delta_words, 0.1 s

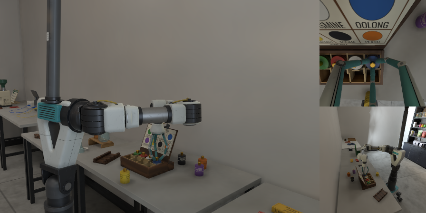R -9 529 1467, 0 100 0, 24 0 -97, 22, tips 0 -18 199, 15 9 199, -16 9 199. Base. Camera 610, 0 16 99, 100 -1 0

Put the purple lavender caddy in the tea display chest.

R right 0 open 5t500497501i503501500m498501500 B500500500
